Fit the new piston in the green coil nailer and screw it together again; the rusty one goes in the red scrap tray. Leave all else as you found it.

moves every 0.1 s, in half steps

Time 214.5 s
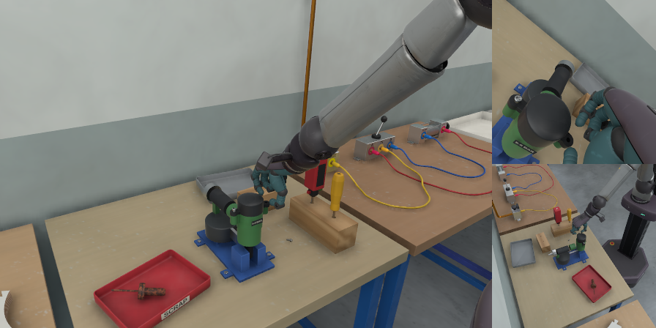C525 R515610433495600508446491584016t517525607i517569608m506543575r490540566l478539560e575497361

R498502500489500494500
R500514498490500496500
R501520496
R503524496
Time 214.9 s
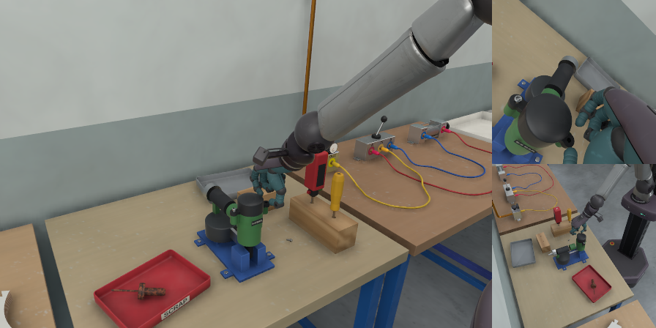C525 R515611433499600502446498584016t517525607i517569608m506543575r490540566l478539560e580498368

R500524498
R502522498
hold
hold
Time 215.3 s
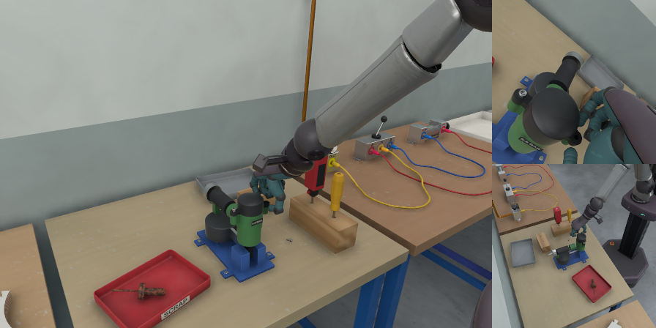C525 R515615433498600501446498584016t517525607i517569608m506543575r490540566l478539560e577499368

hold
hold
R500500502
R499500504
R497500506
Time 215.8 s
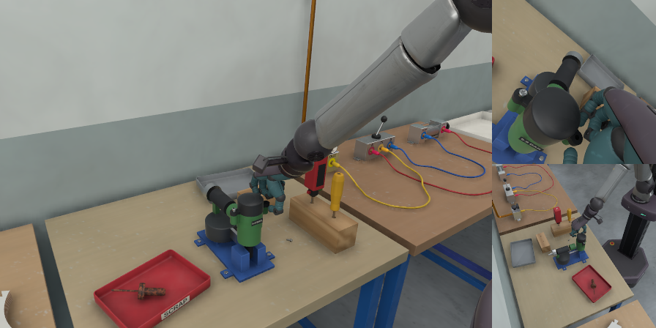C525 R515615433498600501446498584016t517525607i517569608m506543575r490540566l478539560e576499368

R497500506
R497500506
R497500506
R497500506
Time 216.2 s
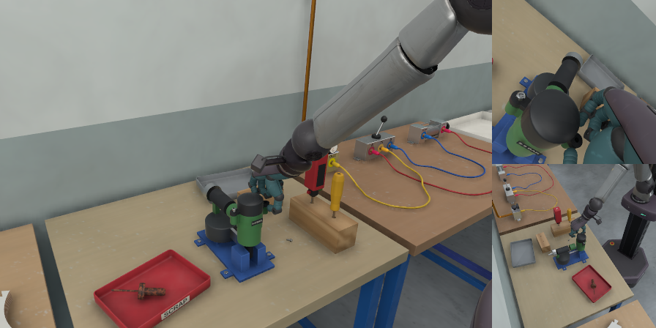C525 R514615434498600501446498584017t517525607i517569608m506543575r490540566l478539560e576500369

R497500506
Rt501500500
hold
hold
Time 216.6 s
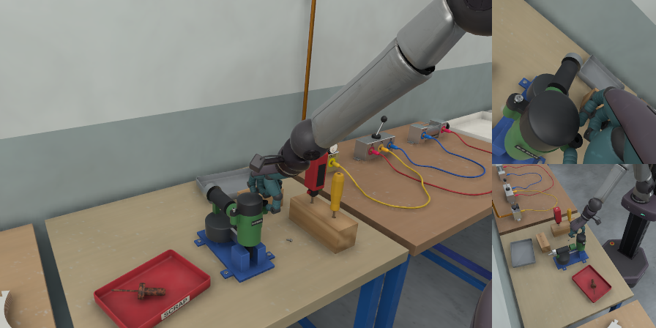C525 R514615435498600501446498584017t517525606i517569608m506543575r490540566l478539560e576500370

R513498504502496498500
R527496510505492497500t500499500
R543496523507486495500
R551494533509482493500
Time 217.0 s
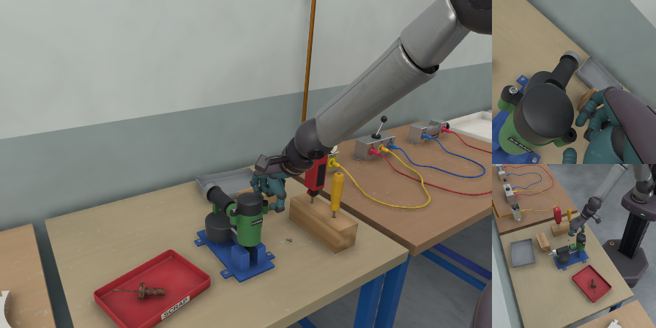C525 R517615436500600503443498582017t517524607i517569608m506543575r490540566l478539560e578500371

R554498543509480491500t500501500
R550502545511478492500t500501500
R541512545511478492500
R533520544511478492500
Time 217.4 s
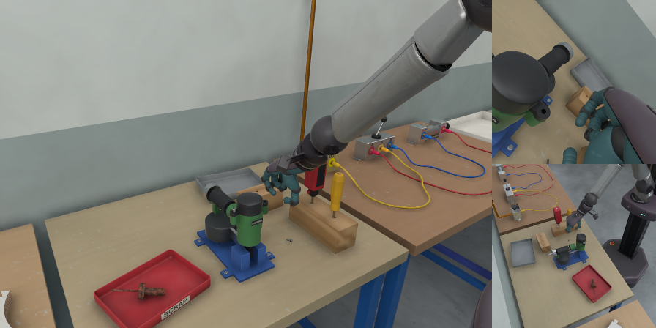C525 R525615444504599509433496574017t517524607i517569608m506543575r490540566l478539560e584500376

R522532542511478492500
R514542541511478492500
R504552537511478492500
R500558536511478492500e427542514
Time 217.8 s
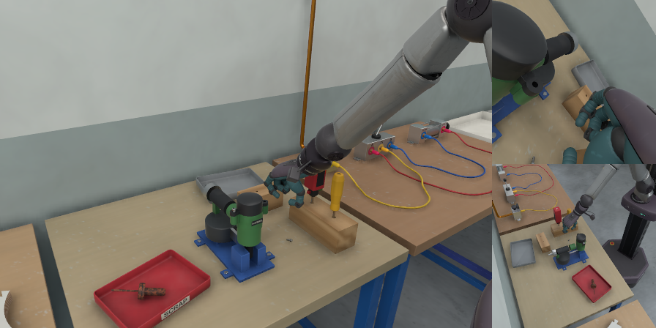C525 R528622451507598516424495565017t517524607i517569608m506543575r490540566l478539560e580504380

R501558533511480492500e423546512
R504558527509484493500e427548511
R507554521e440546510
R509552518504494499500e449544514
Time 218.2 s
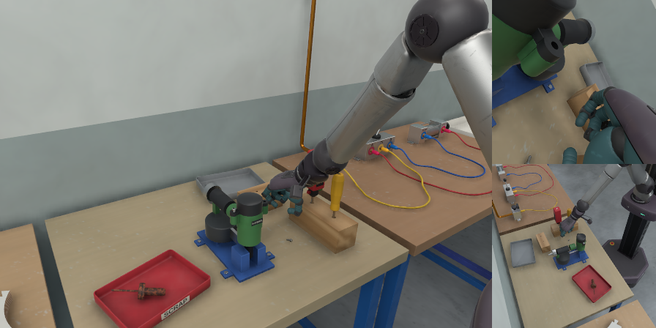C525 R528631455509597521418495558017t517524607i517569608m506543575r490540566l478539560e568512383

R510550516e457542515
R510550512e461542516
R513550510500500500500e465542515
R515550508e469542515
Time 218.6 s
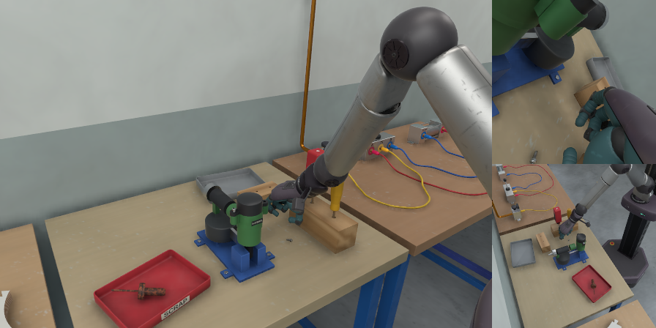C525 R530640458509597522417495556017t517524607i517569608m506543575r490540566l478539560e562518385

R515550507
R513548506
R510534504
hold
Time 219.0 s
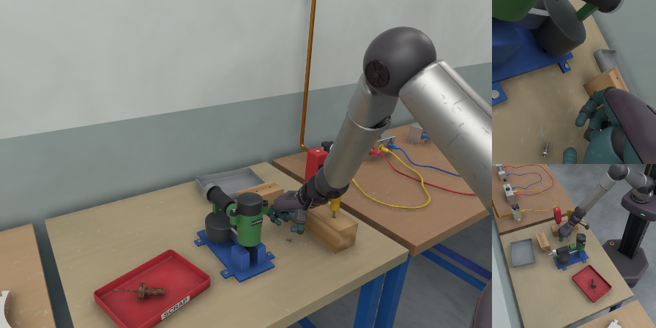C525 R531647459509597522417495556017t517524607i517569608m506543575r490540566l478539560e558525388

hold
hold
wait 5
R503504496
R505512497
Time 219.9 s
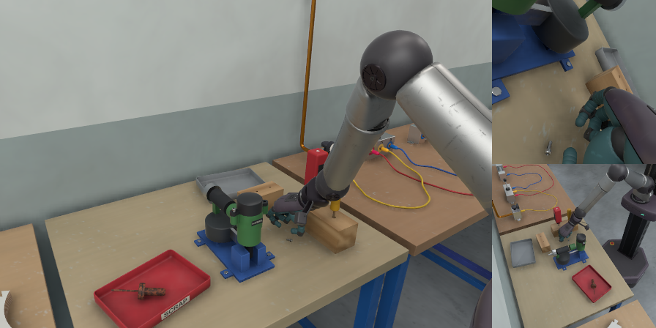C525 R532649460509597522417495556017t517524607i517569608m506543575r490540566l478539560e557525388

R505516495
R503516496
R501512496
R499508494
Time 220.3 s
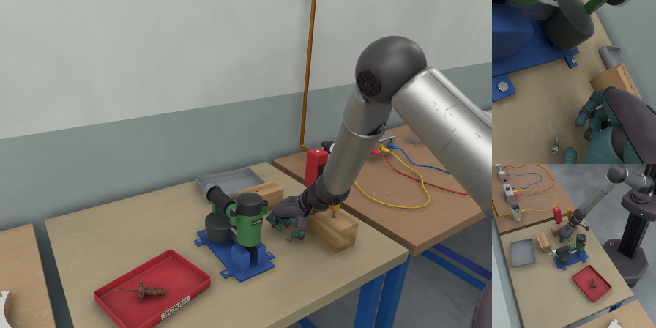C525 R532652459509597522417495556017t517524607i517569608m506543575r490540566l478539560e556528388

R499502492
R499500492
R499500492
R499500492
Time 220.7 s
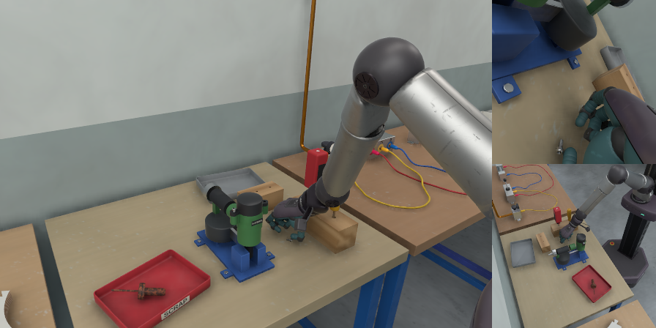C525 R532652458509597522417495556017t517524607i517569608m506543575r490540566l478539560e555528388

R500500490
R500498490
R500498490
R499498492
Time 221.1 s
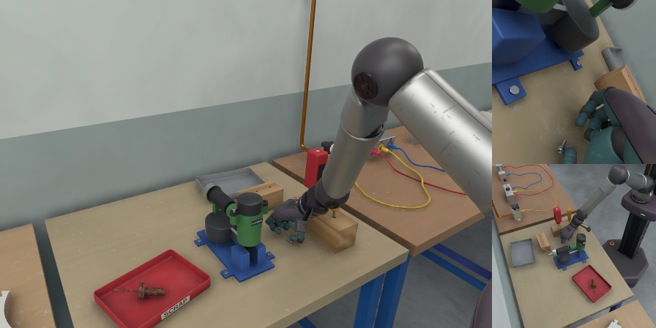C525 R531652457509597522417495556017t517524607i517569608m506543575r490540566l478539560e554528387

R497498491
R497498493
R497498491
R499498492
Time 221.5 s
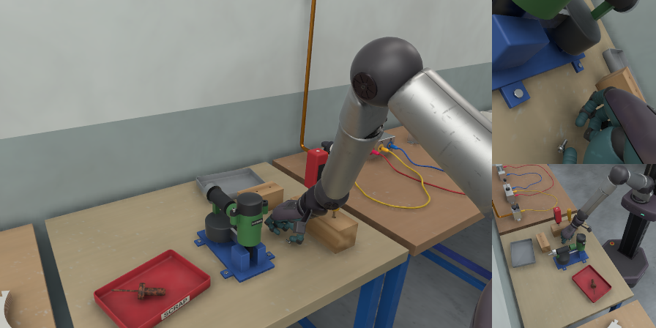C525 R531652455509597522417495556017t517524607i517569608m506543575r490540566l478539560e553527386

R497498491
R497498493
R495500493
R497500493
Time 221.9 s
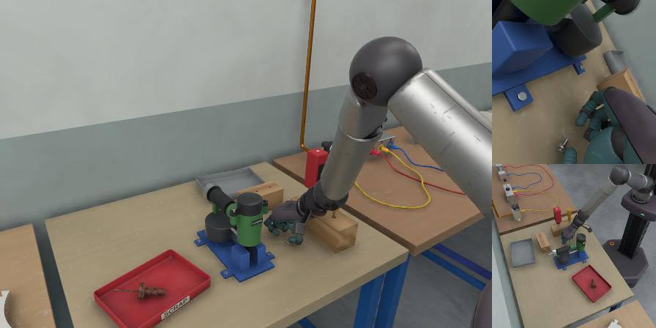C525 R530652454509597522417495556017t517524606i517569608m506543575r490540566l478539560e553527385

hold
hold
R500498498
hold
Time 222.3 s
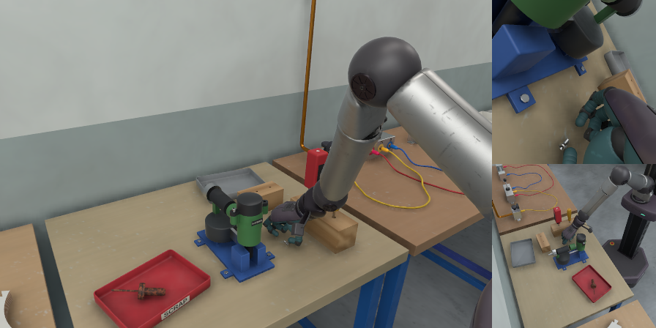C525 R530652454509597522417495556017t517524606i517569608m506543575r490540566l478539560e552527384

hold
hold
hold
hold
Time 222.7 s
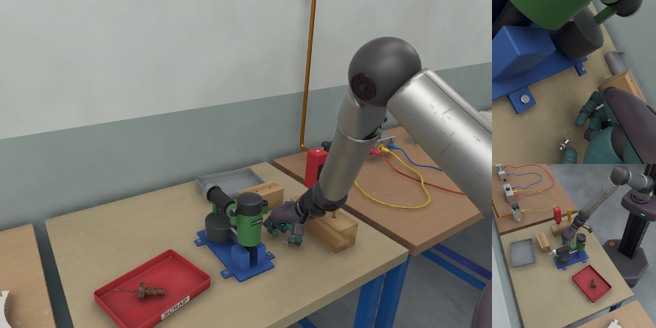C525 R529652454509597522417495556017t517524606i517569608m506543575r490540566l478539560e552527384

R500500498
R496500497498500502500
R495500495
R495498495498500502500
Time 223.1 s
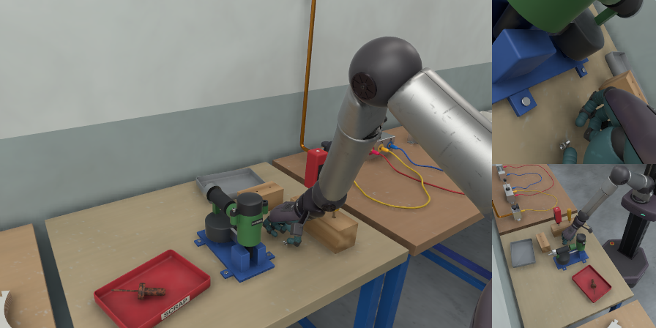C525 R529652453509597522417495556017t517524606i517569608m506543575r490540566l478539560e553527385

R495498495498500502500
R495498495498500502500
R495500495497500504500
R495500495495500503500
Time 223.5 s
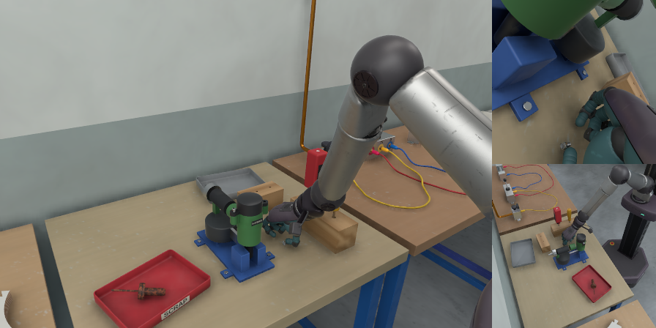C525 R527652453508598520417495556017t517524606i517569608m506543575r490540566l478539560e553527385

R495500495
R494498497496500501500
R494498497
R492498497497500504500
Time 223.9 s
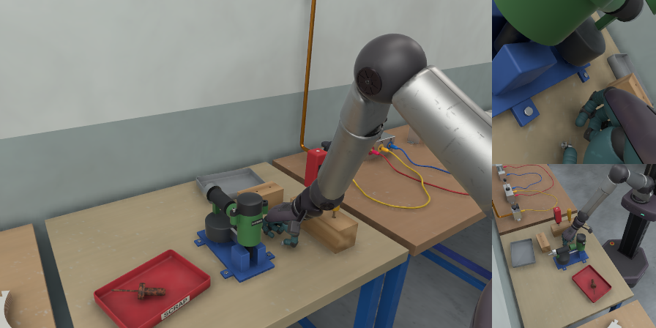C525 R526652452507598518418495556017t517524606i517569608m506543575r490540566l478539560e555526386

R492498497497500504500
R492500497497500504500
R494500499495500503500
R494500499
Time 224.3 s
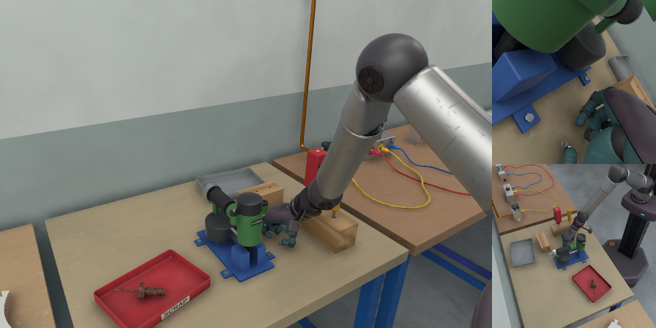C525 R525653452505599516418495556017t517524606i517569608m506543575r490540566l478539560e556526387

R494498499
R494498499498500502500
R492498499497500504500
R494498499495500503500
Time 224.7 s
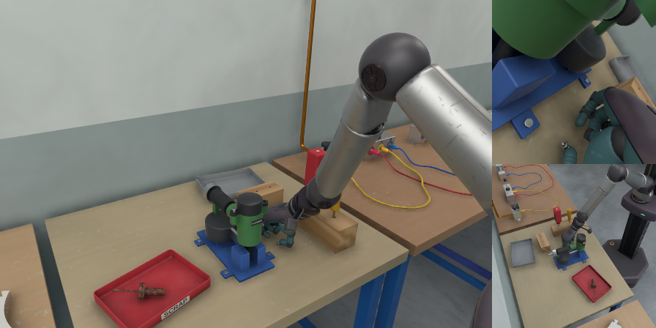C525 R523652452504599515418495557017t517524606i517569608m506543575r490540566l478539560e557526389

R494498499
R494498501496500501500
R494498499498500502500
hold
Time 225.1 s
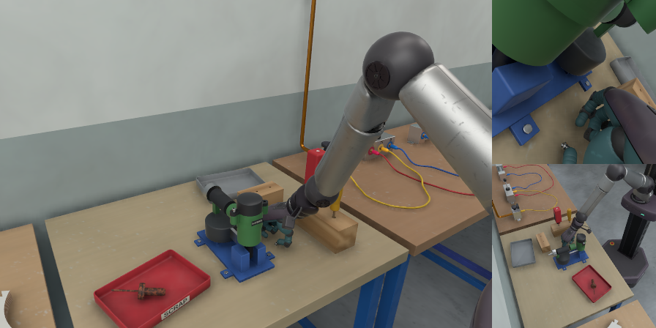C525 R522652452503599513418495557017t517524606i517569608m506543575r490540566l478539560e559526390

hold
hold
hold
R504494499
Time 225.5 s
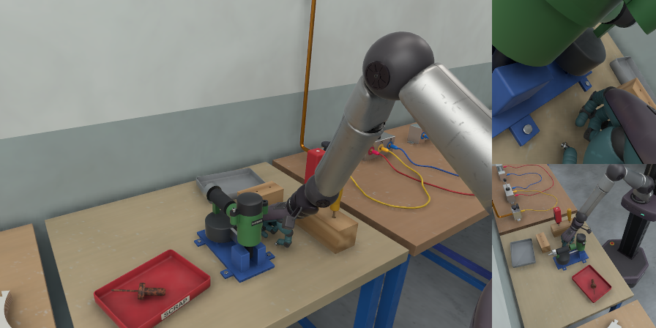C525 R522652452503599513418495557017t517524606i517569608m506543575r490540566l478539560e559526390

R504488499t500504500i500496500
R507484497t500506498i501494498m500500499r500500499l501500499
R507484493498500502500t500504500i500497500r500500501l501500500
R508486489494498501500t501506498i501494498m500500498r500500499l501500499
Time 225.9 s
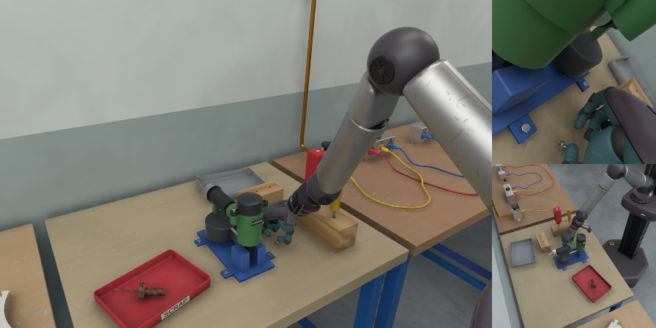C525 R523650451502599512418495557010t517529606i518565607m506543574r490540566l479539559e561524390

R510488487489498502500t500500501i500500501m500500501r500500501l500500501
R512490486486496502500t500503499i501495499m500501500r500500499l500500499
R512490486485496504500t500497501i500502501m500501501r500500501l500500501
R512490486485496504500
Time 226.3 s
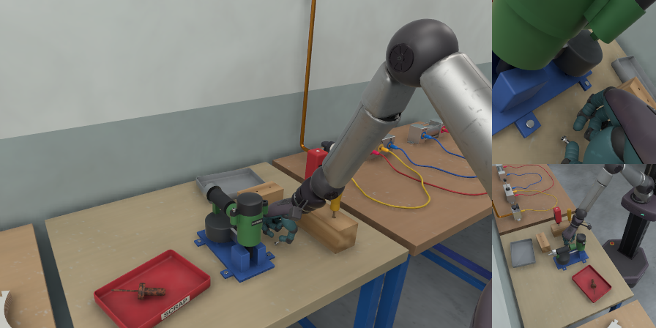C525 R524649449501600506417498555006t517531605i518562607m506544574r490540566l479539559e569522394

R510492485487498504500i499503501m500500501
R508494489
R505496493
R503498496498498500500
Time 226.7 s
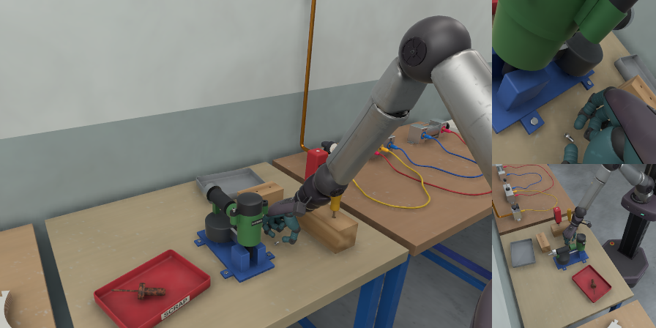C525 R525648447500600500416500555011t518529606i517565608m506544574r490540566l479539560e574521397

hold
R502498498
hold
hold
R498504502
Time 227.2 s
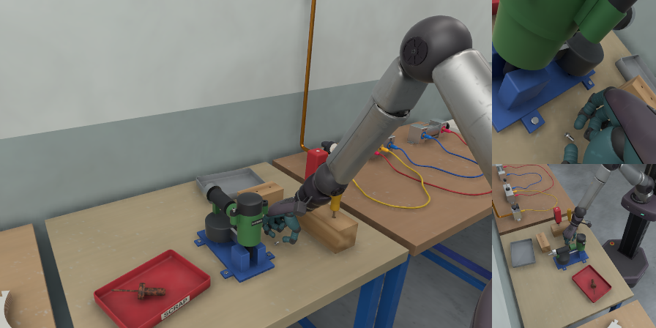C525 R526648447500600500416500554011t518529606i517565608m506544574r490540566l479539560e575521397

R493510505500502500500
R491516507
R491518505
R495518503
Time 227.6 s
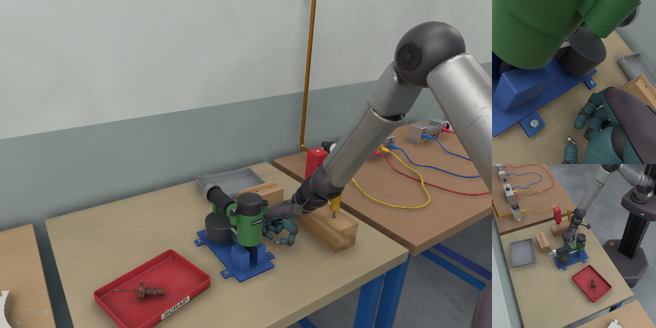C525 R524651448500600500416500555011t518529606i517565608m506544574r490540566l479539560e574523398

R500516502
hold
hold
hold
hold
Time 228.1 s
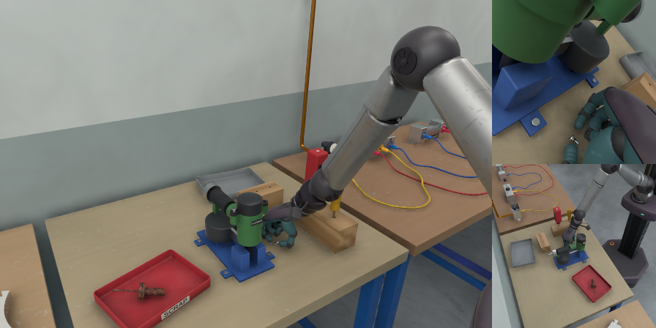C525 R524652449500600500416500555011t518529606i517565608m506544574r490540566l479539560e573525399

R500502498
R500506498
R500508498
R500508498
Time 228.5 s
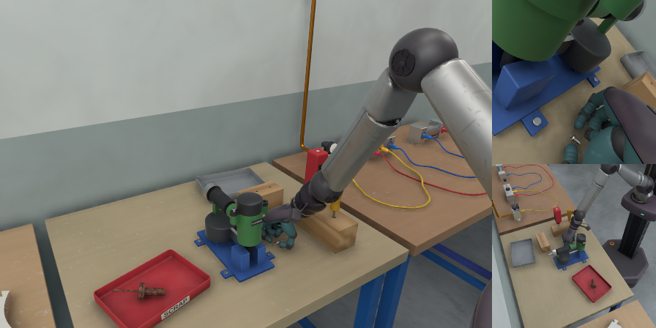C525 R524653448500600500416500555010t518529606i518565608m506544574r490540566l479539560e572525399

R502506498
hold
hold
Rt500505500i500496501
hold
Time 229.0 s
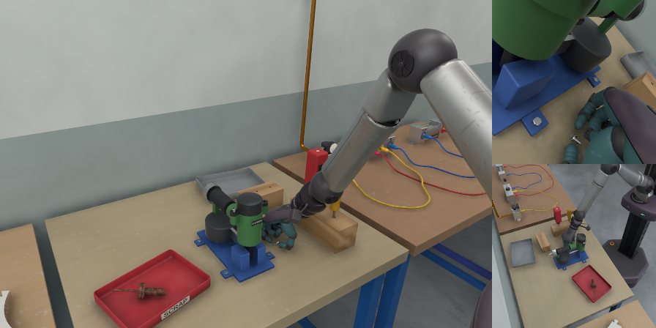C525 R524654449500600500416500555010t518529606i518564607m506544574r490540566l479539560e572526399

hold
R503504496i501496500
Rt500501500i501495500
Rt500502500
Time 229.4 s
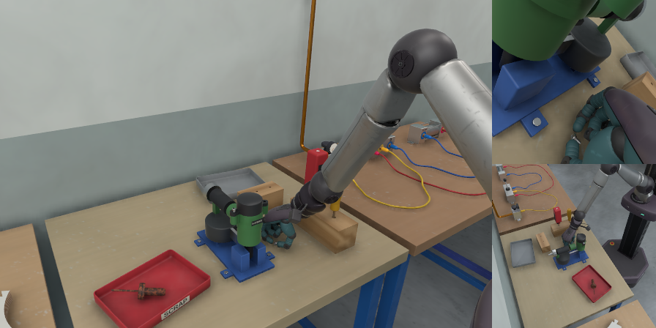C525 R524654449500600500416500555003t518534606i519559607m506544574r490540566l479539560e572526399

Rt500502500i500496501
Rt500503500i500496501
Rt500503500i500496501
Rt500500499i500500499r500500499l500500499
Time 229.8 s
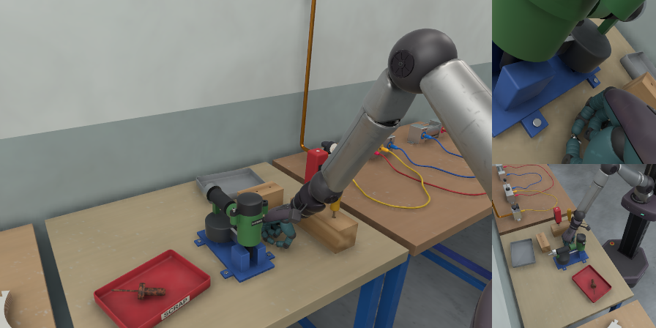C525 R523653449500600500416500555000t517536607i519556608m506544574r490540566l479539560e572526399

Rt500502498i500498498m500500497r500500497l500500498
Rl501500497
Rt501503499i501497500m500500497r500500497
Rm500500497r500500497l501500497
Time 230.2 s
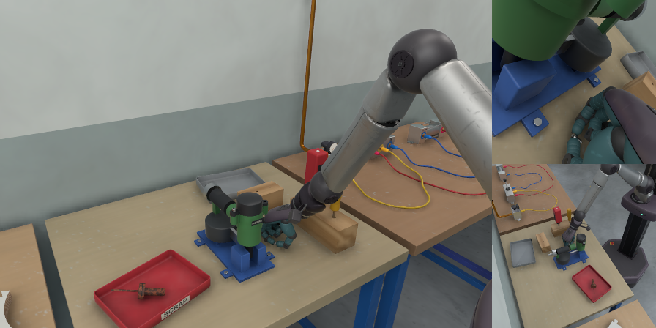C525 R524654449500600500416500555000t517536605i519556606m506544572r490540564l479539557e572526399

Ri500497500m500500497r500500497
Rm500500497r500500497l500500498
Rm500500497r500500497l500500498
hold
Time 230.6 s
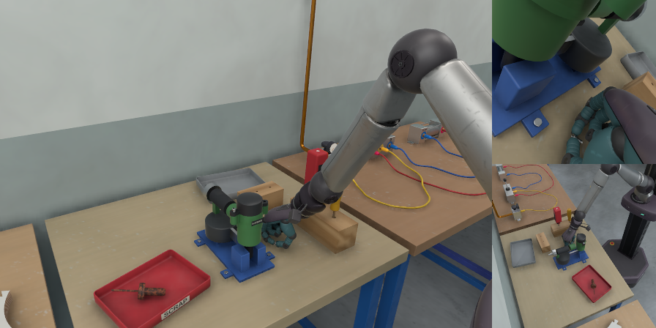C525 R524654448500600500416500555000t518536606i519555607m506544568r490540560l479539555e572526399

Rt500503499m500500497r500501498l500501498
R504500499
R504492499
R504486499m500501499r499501499l500501499
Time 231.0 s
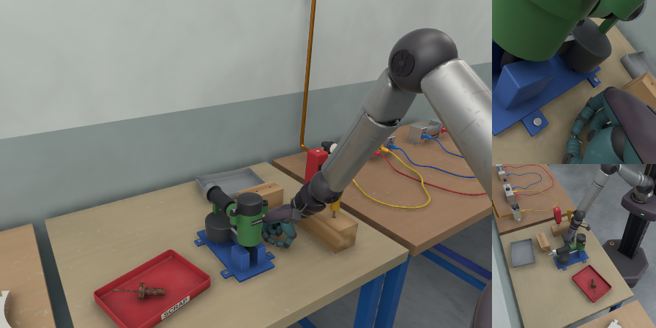C525 R524653448500600500416500555000t518536606i519555607m506544565r490541558l479540553e572525399

R502478498
R500476498t500503499i501496498r500502499
R502474498
R502476498r500501500
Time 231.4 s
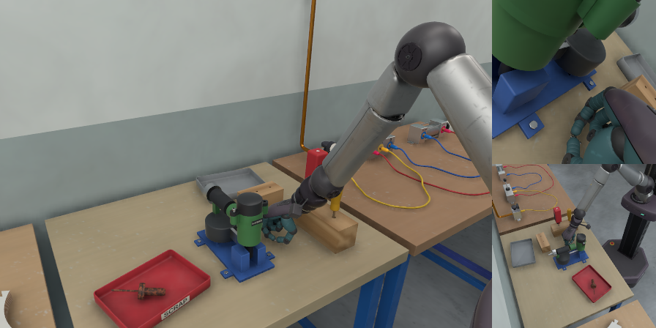C525 R524650448500600500416500555000t517536606i519555608m506545564r490542557l478541552e574523398

R502476498m500500501l500500501
R500480498r500500501
hold
hold
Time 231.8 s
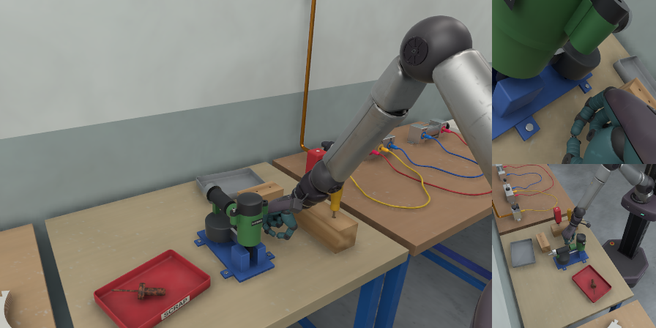C525 R524647448500600500416500555000t517536606i519555608m506545565r490542558l478541553e575521397

hold
R502498498
hold
R502494498
R504472499
R507444497m500500499
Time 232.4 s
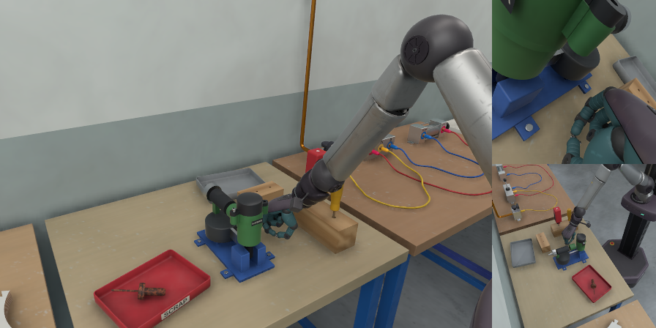C525 R524646448500600500416500555000t517536606i519555608m506545565r490542558l478541553e575520396

R509422497r499500499l501500499
R509414495
R509412495
R509410495
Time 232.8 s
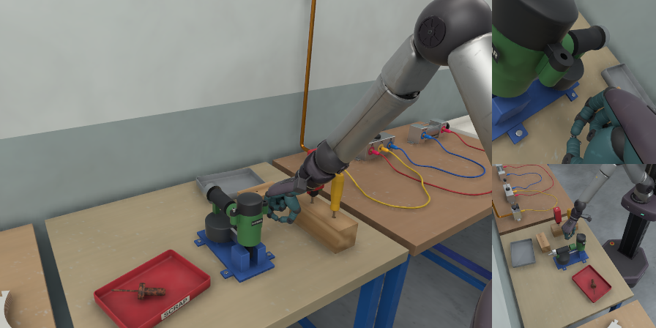C525 R525635448500600500416500555000t517536606i519555608m506545564r490542557l479541552e576512388

R509408495
R509408495
R506412491500500502500
R502418488497502504500e514464452
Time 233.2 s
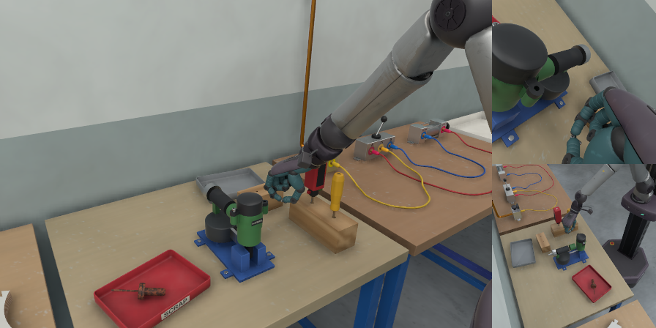C525 R526618447500600500416500555000t517536606i519555608m506545564r490542557l479541552e575504377

R500432486490506513500
R502448488483510519500
R502462490477514527500
R502468490475514528500
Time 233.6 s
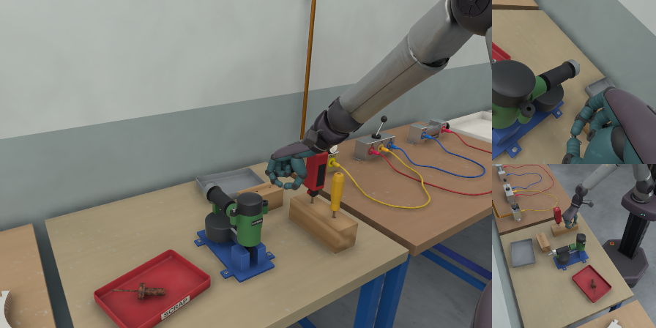C525 R526609445493600494418497558000t517536606i519555608m506545564r490542557l479541552e579501374

R500472488475514530500
R500474488475514530500
R498476486474514532500
R496476485474516532500
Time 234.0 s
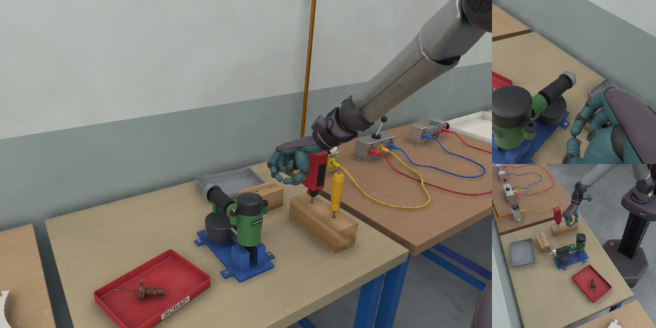C525 R525604443473594480425492566000t517536606i519555608m506545564r490542557l479541552e583500375

R495478483475516530500
R495480483475516530500
R495482483477514531500
R495484483476514533500
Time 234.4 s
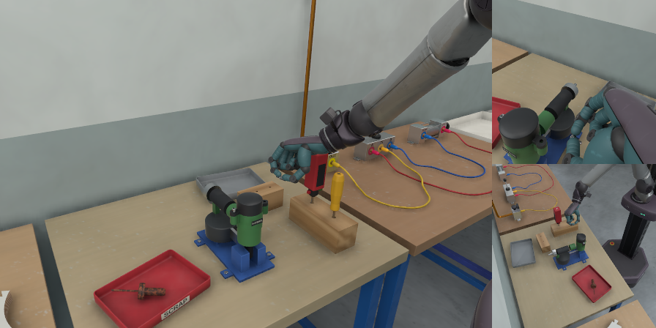C525 R523601440457586472432490573000t517536606i519555608m506545564r490542557l479541552e587500377

R495488483474514532500
R494490485475514530500
R492494485475514530500
R492498487475516530500
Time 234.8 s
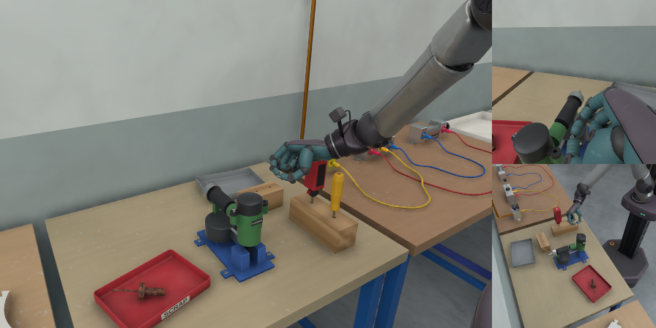C525 R521598437439570465441489580000t517536606i519555608m506545564r490542557l479541552e589501380

R488504484475516530500
R488508486475516530500
R486512486475514530500
R486516488474514532500
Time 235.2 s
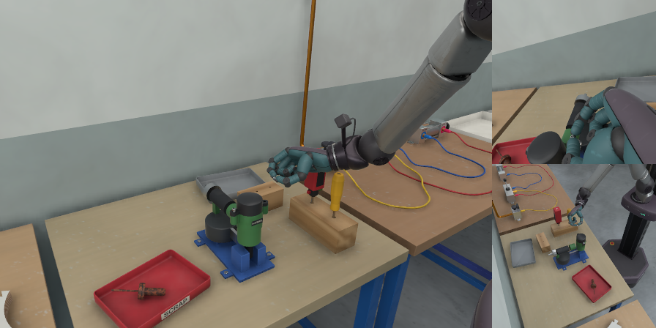C525 R518598435426556462449491586000t517536606i519555608m506545564r490542557l479541552e589504385

R484520489476514533500
R484522489476516533500
R484524489475516530500
R484524489475514528500
